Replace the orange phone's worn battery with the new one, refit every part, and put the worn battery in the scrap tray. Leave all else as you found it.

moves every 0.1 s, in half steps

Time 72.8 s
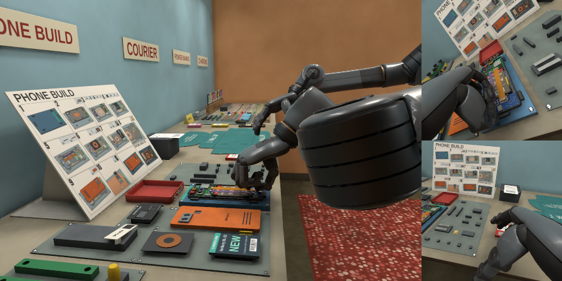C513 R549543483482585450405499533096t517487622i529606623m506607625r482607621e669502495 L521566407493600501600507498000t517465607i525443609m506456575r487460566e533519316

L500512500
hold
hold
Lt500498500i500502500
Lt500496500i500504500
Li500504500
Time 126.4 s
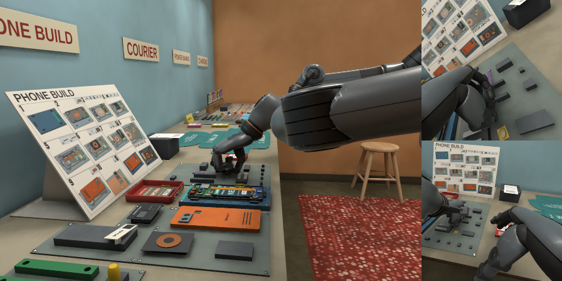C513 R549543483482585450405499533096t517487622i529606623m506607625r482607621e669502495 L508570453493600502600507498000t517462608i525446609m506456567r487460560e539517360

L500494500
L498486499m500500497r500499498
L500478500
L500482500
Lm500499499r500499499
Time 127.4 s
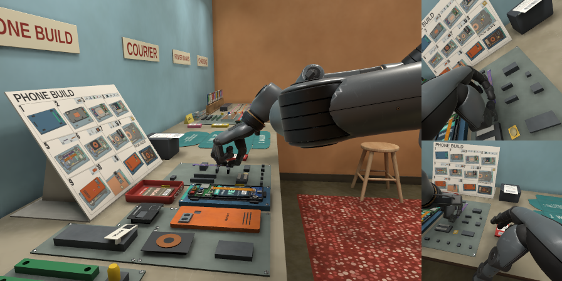C513 R549543483482585450405499533096t517487622i529606623m506607625r482607621e669502495 L509563450493600502600507498000t517462608i525446609m506455563r486457556e537515357

L521480424e475494431
L526488407
L528494401499498497500
L528500401
L528502401
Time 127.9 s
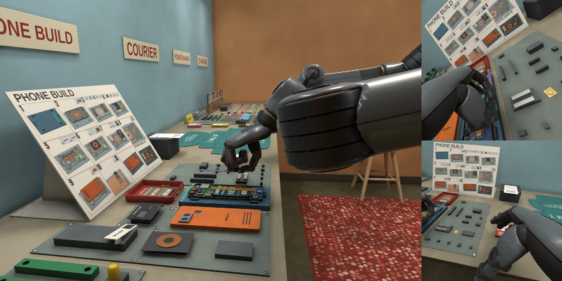C513 R549543483482585450405499533096t517487622i529606623m506607625r482607621e669502495 L516561425494600503600506498000t517462608i525446609m506455563r486457556e532516335

L527504405498498499500e500502416
L523508414e504498422
L518514436
L512518460
L506512481
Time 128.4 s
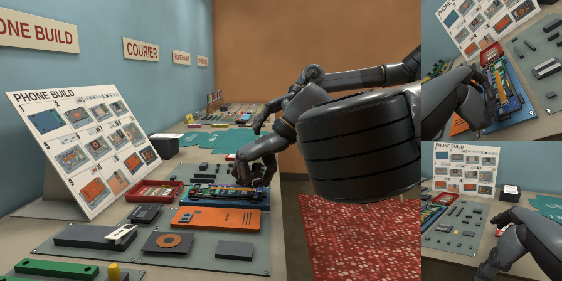C513 R549543483482585450405499533096t517487622i529606623m506607625r482607621e669502495 L521564407494600502600506499000t517462608i525446609m506455563r486457556e533518316

hold
hold
hold
L500506500501500498500
L500512500
L500514500503498499500
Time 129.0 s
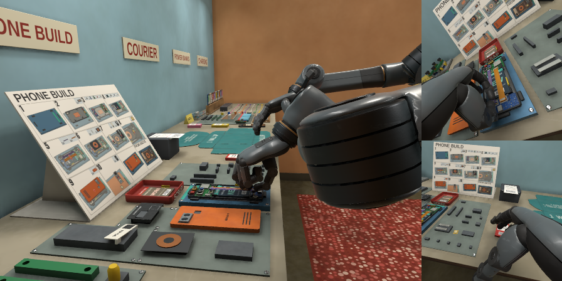C513 R549543483482585450405499533096t517487622i529606623m506607625r482607621e669502495 L521565407495600502600505499000t517462608i525446609m506455563r486457556e533518316

L500510500
L500506500500500500500
hold
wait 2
Lt502490495i499508495
Lt500501500i500501500
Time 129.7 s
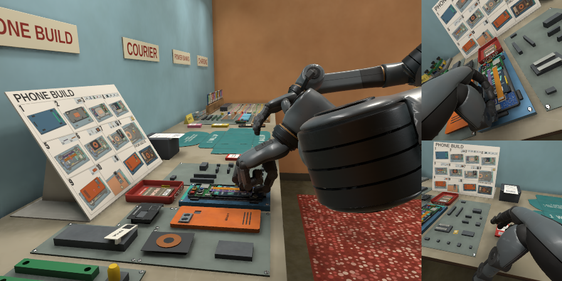C513 R549543483482585450405499533096t517487622i529606623m506607625r482607621e669502495 L521567407495600503600505500000t517462608i525446609m506455563r486457556e534519315

Li500499500
Lt500502500i500498500
Lt500503500i500497500
Lt500502500m500501505r500501504
Lm500502507r500502506
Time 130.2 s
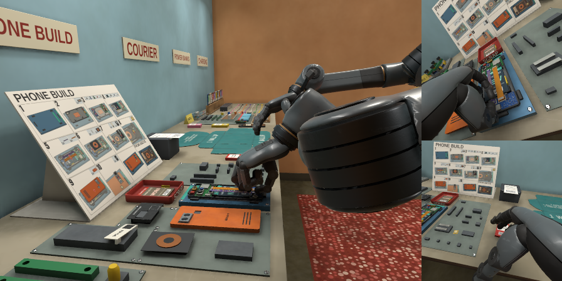C513 R549543483482585450405499533096t517487622i529606623m506607625r482607621e669502495 L521567407495600503600505500000t517465608i525444609m506456564r487458557e534519315

Lm500501507r500502506
Lm500500505r500501505
Lm500499504r500500504
L498494499r500500503
L494482500m500500502r500500502
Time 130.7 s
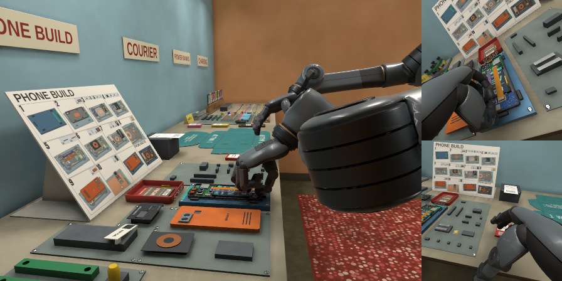C513 R549543483482585450405499533096t517487622i529606623m506607625r482607621e669502495 L521566407495600503600505500000t517465608i525443609m506456573r487460565e533519315

L476480505499500497500
L448490511497502492500m500500501
L441502512495502491500e495484513
L455512509496500494500
L474516504499500497500
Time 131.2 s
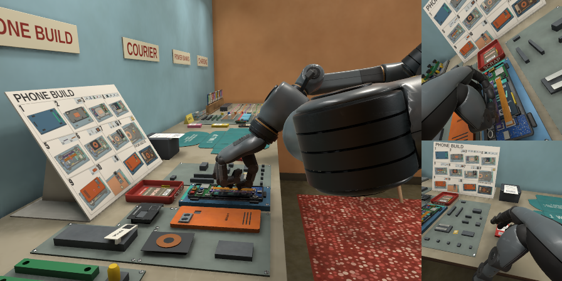C513 R549543483482585450405499533096t517487622i529606623m506607625r482607621e669502495 L510565409500600500600500499000t517465608i525443609m506456575r487460566e532516317

L491518501
L498520499500500500500
L503524499
L503526499i500499501
hold
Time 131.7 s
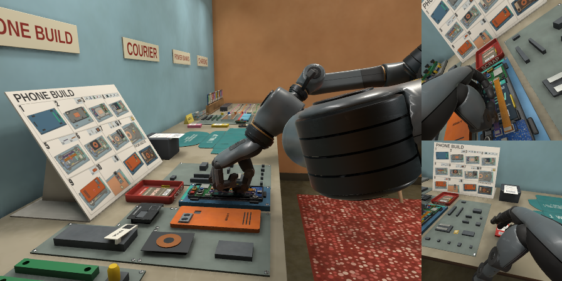C513 R549543483482585450405499533096t517487622i529606623m506607625r482607621e669502495 L509567410500600501600500499000t517464606i525443608m506456575r487460566e533517318

L501516498t501500500i500501500
L501502498t501497499i500504499m500500498r500500498
L501488498t501494498i499506497m500500497r500500497
L503474499t501493498i500506498m500500497
L503472499t499503502i500496502m500500502r500500502
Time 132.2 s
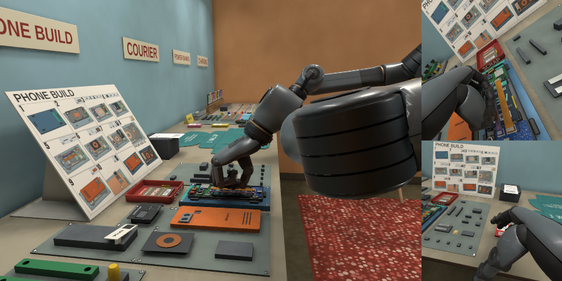C513 R549543483482585450405500533096t517487622i529606623m506607625r482607621e669502495 L509565410501600500600499499000t518460605i524448606m506456572r487460564e533517317

hold
hold
Lt500502501i500498501
hold
L501496503500504500500t500506500i500494500
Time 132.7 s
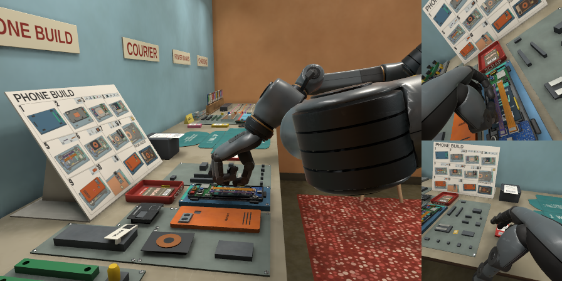C513 R549543483482585450405499533096t517487622i529606623m506607625r482607621e669502495 L509563409501600500600499499000t517465607i525443609m506456575r487460566e532516317

L501490507500510500500t500511501i501489500
L504486512500518500500t500515500i501485500
L506490518500526500500t500513501i501487500e499486493
L509494521500532500500t500509501e499486493
L510496524500534500500t500504500e499490491
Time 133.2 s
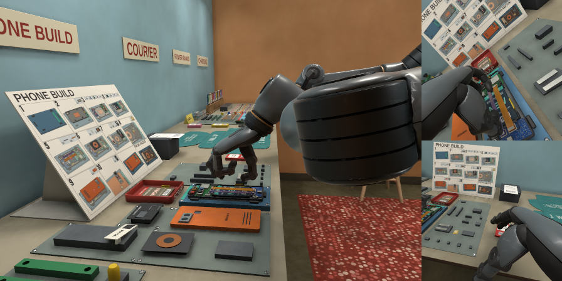C513 R549543483482585450405499533096t517487622i529606623m506607625r482607621e669502495 L510561413501600499598499480024t517481608i526426609m506456575r487460566e532513317

L509496525500536500500
L507498525503536499500
L508498523503536499500
L508498523500536500500
L509498525500536500500
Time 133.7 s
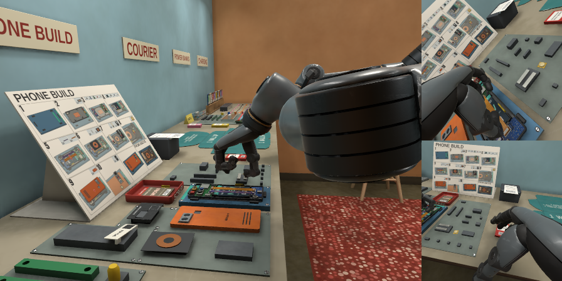C513 R549543483482585450405499533096t517487622i529606623m506607625r482607621e669502495 L512560420501600499586499449026t517483608i527425609m506456575r487460566e532512315

L509500525502536501500
L507500525502536501500
L508500523500534500500
L510500524501536498500e498488506
L509500525503536499500
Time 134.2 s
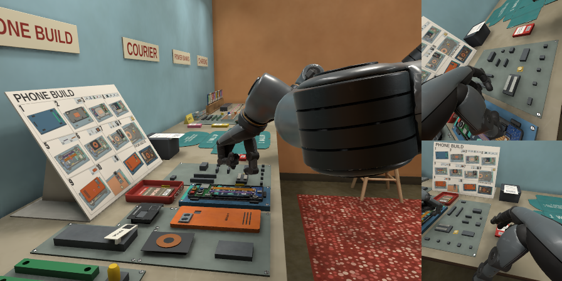C513 R549543483482585450405499533096t517487622i529606623m506607625r482607621e669502495 L515560427501600500564499423026t517483608i527425609m506456575r487460566e532511316

L507500525502536501500
L509502525500536500500
L507502525500536500500
L510502524500536500500
L510502524502536501500
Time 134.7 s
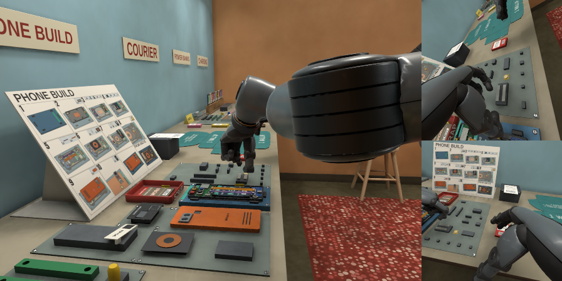C513 R549543483482585450405499533096t517487622i529606623m506607625r482607621e669502495 L517560433501600500534499406026t517483608i527425609m506456575r487460566e531509320

L509504525502534501500
L507508525500534500500
L508510523500534500500
L506514518501528498500
L504522512500518500500
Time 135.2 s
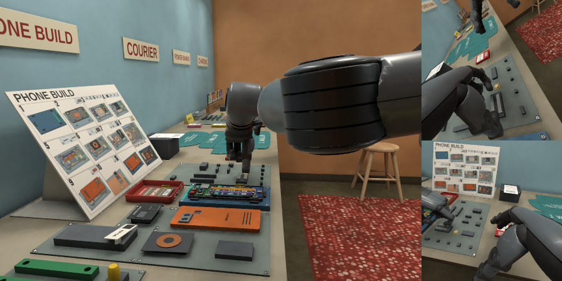C513 R549543483482585450405499533096t517487622i529606623m506607625r482607621e669502495 L519563440501600500504500400026t517483608i527425609m506456575r487460566e531509327

L502520505500510500500
hold
L500502500
hold
hold
L500506500
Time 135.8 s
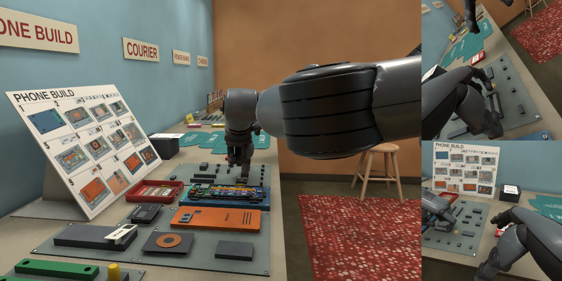C513 R549543483482585450405499533096t517487622i529606623m506607625r482607621e669502495 L519566441501600500500500400026t517483608i527425609m506456575r487460566e531511328

L498510499
L498512499e500500500
L500510500e500500500
L501506498
hold
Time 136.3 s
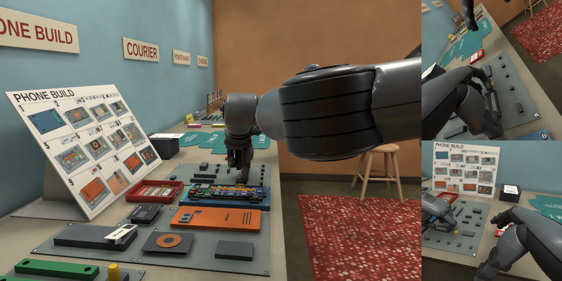C513 R549543483482585450405499533096t517487622i529606623m506607625r482607621e669502495 L519568441501600500500500400026t517483608i527425609m506456575r487460566e531511328

hold
L500500500
Lt500497499i500502500
Lt500495499i499505500
L500500500t500495500
Li499505500
Lt500501500i500501500
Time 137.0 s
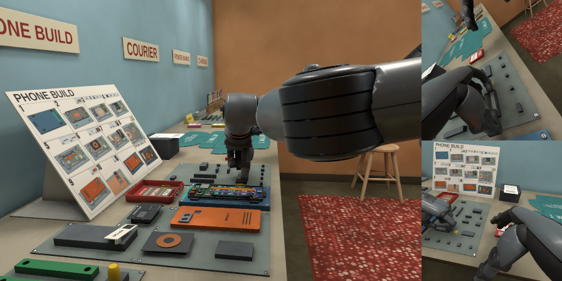C513 R549543483482585450405499533096t517487622i529606623m506607625r482607621e669502495 L519568441501600500500500400020t517479608i526428609m506456575r487460566e531511328

Lt501499499i500503499m500500499r500500499
Lt501496499i500505498m500500497r500500497
Lt501495499
Lt500493499i499507498m500500497r500500497
Lm500500497r500500497
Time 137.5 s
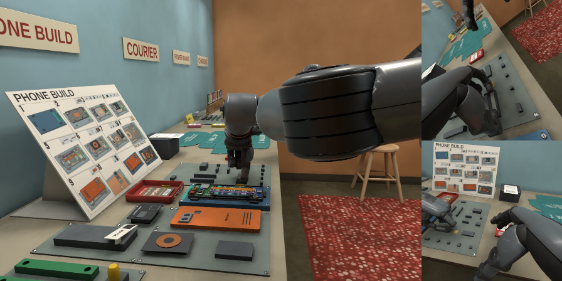C513 R549543483482585450405499533096t517487622i529606623m506607625r482607621e669502495 L519568441501600500500500400020t517480608i526429609m506456571r487460563e531511328

Lm500500497r500500497
Lm500500497r500500497
hold
L500496500t501493498m500500497r500499497
L500492500
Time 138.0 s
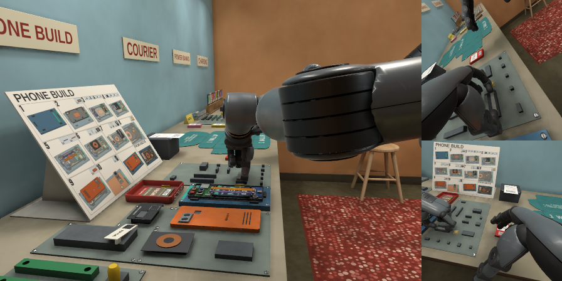C513 R549543483482585450405499533096t517487622i529606623m506607625r482607621e669502495 L519568441501600500500500400020t517480608i526429609m506456567r487459558e531511328

L500484500m500500497r500499498
L500480500
L500484500
Lm500499498r500499499
hold
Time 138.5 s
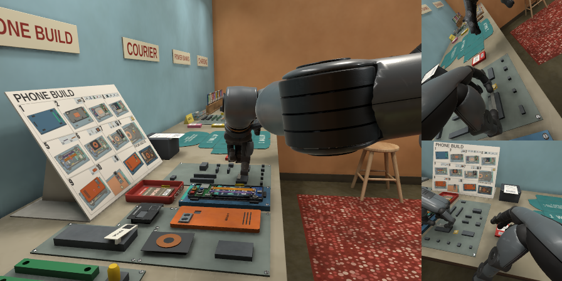C513 R549543483482585450405499533096t517487622i529606623m506607625r482607621e669502495 L519565441501600500500500400021t517479608i526429609m506455564r486458557e531510328

hold
L500488485
L502476464t501494498i499506498
L503478434t501495498
L505490411500502500500e510484418
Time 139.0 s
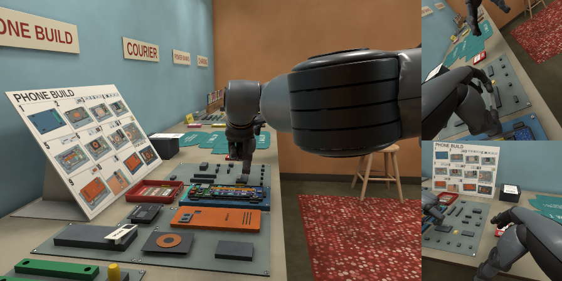C513 R549543483482585450405499533096t517487622i529606623m506607625r482607621e669502495 L520561431501600500500500400021t517479608i526429609m506455563r486457556e531508320

L503500399e519486408
L504504402e525486409
L505512426498502499500t501495499i500505498e522496436
Re500502500 L504518454e515504463
L500514478e507500483
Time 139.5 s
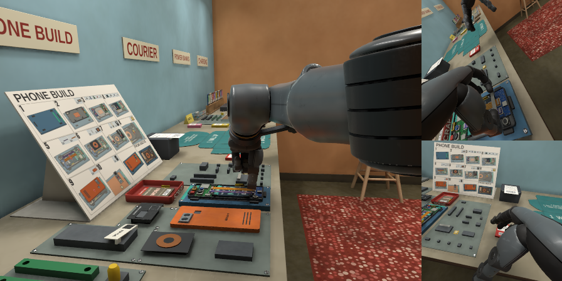C513 R549543483482585450405499533096t517487622i529606623m506607625r482607621e669502495 L521563411500600500498500400021t517479608i526429609m506455563r486457556e536506301

hold
hold
hold
L502506501t501494498i500506498m500500501
L502512501t501490497i499510496r500500501
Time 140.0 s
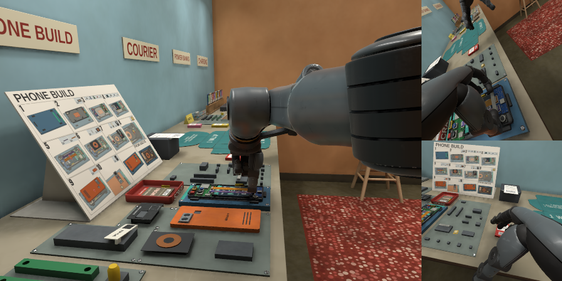C513 R549543483482585450405499533096t517487622i529606623m506607625r482607621e669502495 L521564411501600500498500400021t517479608i526429609m506455563r486457556e536506300

L500514500t501489497i499511496
L500512500t501488496i499512495
L500514500r500500499
L500516500
L500524500t502488497
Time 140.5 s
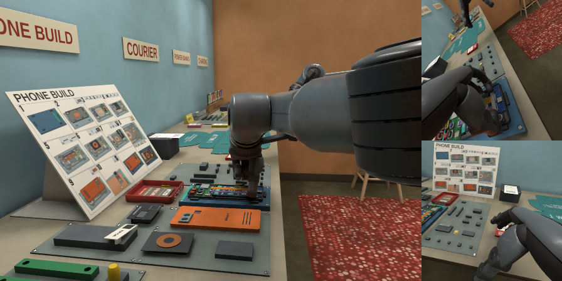C513 R549543483482585450405499533096t517487622i529606623m506607625r482607621e669502495 L521567411500600500498500400021t517479607i526429609m506455564r486457556e536508300

L500528500
L500528500499500497500
L498526499
L498514499
L500502500
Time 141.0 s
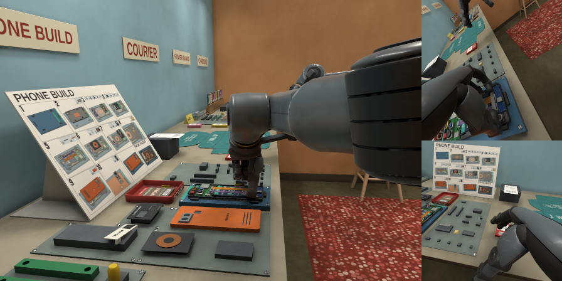C513 R549543483482585450405499533096t517487622i529606623m506607625r482607621e669502495 L521567411501600499498499400021t517480607i526429609m506455564r486457556e536508300

L500500500
L500500500
L500500500502500501500
hold
Lt501491498i499509497
L498500499t500497499i500503499
Lt500501500i500499500
Lt500502500i500498500
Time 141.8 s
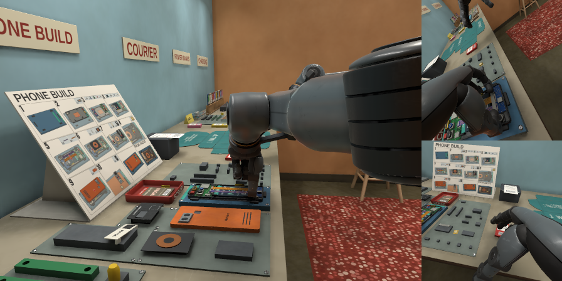C513 R549543483482585450405499533096t517487622i529606623m506607625r482607621e669502495 L521566411501600500498500400021t517480608i526429609m506455564r486457556e536508300

Lt500503500i500498500
Lt500503500i500497500
Lt500503500i500497500
Lt500503500
hold
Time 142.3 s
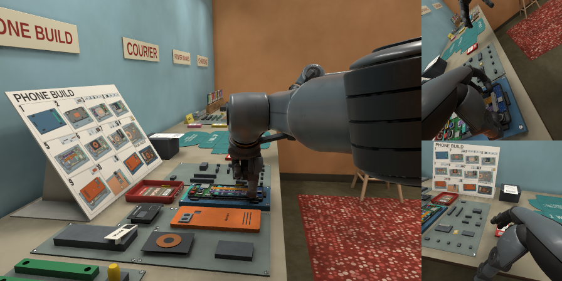C513 R549543483482585450405499533096t517487622i529606623m506607625r482607621e669502495 L520566411501600500498500400028t517484608i527425609m506455564r486457556e536508300

hold
hold
L502488501
L502476501
L500480500t500499500m500501504r500501503
Lt500498500m500501507r500502506
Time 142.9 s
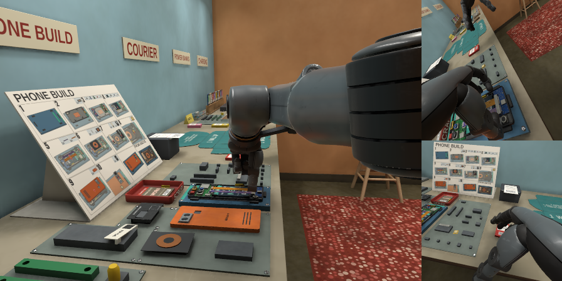C513 R549543483482585450405499533096t517487622i529606623m506607625r482607621e669502495 L521563411501600500498500400028t517485608i527425609m506455565r486458557e536506300

Lm500501507r500503507
Lm500500506r500501506
L501498503m500500504r500500505
L497490518m500500503
L492482540
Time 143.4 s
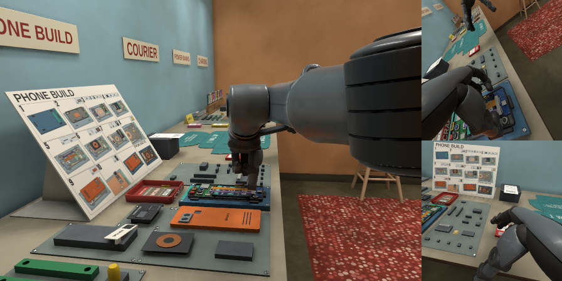C513 R549543483482585450405499533096t517487622i529606623m506607625r482607621e669502495 L520562412501600500498500400026t517483608i527425609m506456574r487460566e536506301

L488486571502498501500
L484492595504496500500e475506585
L482502605504496500500e479510597
L482510601e487512594
L488524571504498502500e494518571
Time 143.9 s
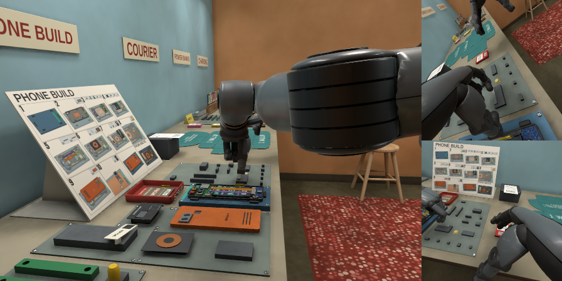C513 R549543483482585450405499533096t517487622i529606623m506607625r482607621e669502495 L516561436502600502500502400026t517483608i527425609m506456575r487460566e531508323

L492530540e499516539
L496520514502498501500
R499498497 L499506502
hold
hold
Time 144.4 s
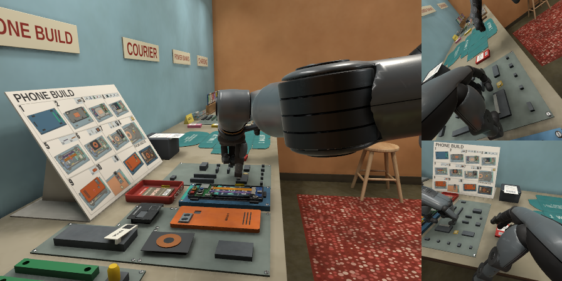C513 R549543483482585450405499533096t517487622i529606623m506607625r482607621e669503495 L515565441501600503501503400026t517483608i527425609m506456575r487460566e531510328

L500508500
R502500501 L499514502
L499514502
L500512500
hold
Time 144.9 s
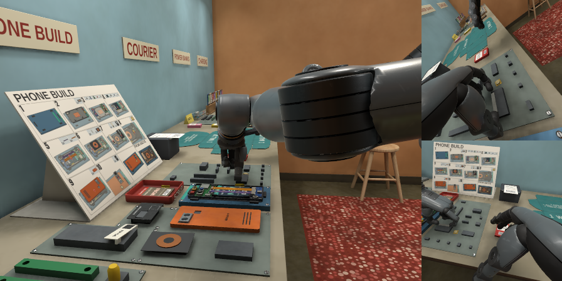C513 R549543483482585450405499533096t517487622i529606623m506607625r482607621e669503495 L515568442501600503501503400026t517483608i527425609m506456575r487460566e531512329

hold
hold
Lt500495500i499505500
hold
Li499506500
Lt501501500i500501499
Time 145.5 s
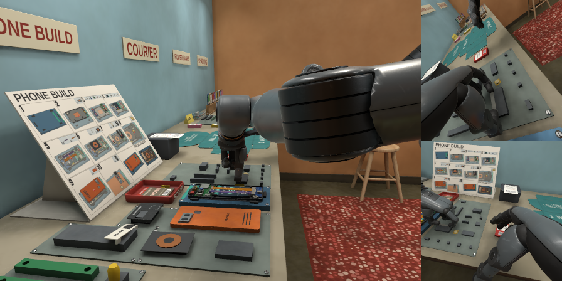C513 R549543483482585450405499533096t517487622i529606623m506607625r482607621e669503495 L515568442501600503501503400021t517480608i526429610m506456575r487460566e531512329

Lt501499499i500503498m500500499r500500499
Lt501498499i500503498m500500497r500500497
Lt500496499i500504499
Lt500496499i500505499m500500497r500500497
Lt500495499i499506498m500500497r500500497
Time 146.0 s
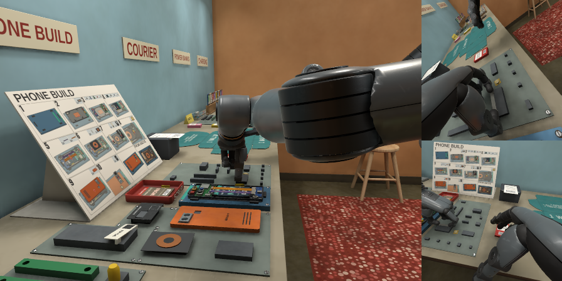C513 R549543483482585450405499533096t517487622i529606623m506607625r482607621e669503495 L515568441501600503501503400020t517480608i526429609m506456572r487460563e531512329

Li499507498m500500497r500500497
L500498500t501494499m500500497r500500497
L500494500
L500488500t501494498m500500497r500499497
L500480500
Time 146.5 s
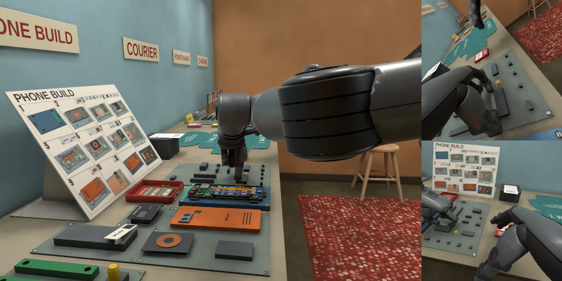C513 R549543483482585450405499533096t517487622i529606623m506607625r482607621e669503495 L515567442501600503501503400020t517480608i526429609m506456567r487459559e531511329

L502482501m500500497
L500490500m500499498r500499499
hold
hold
hold
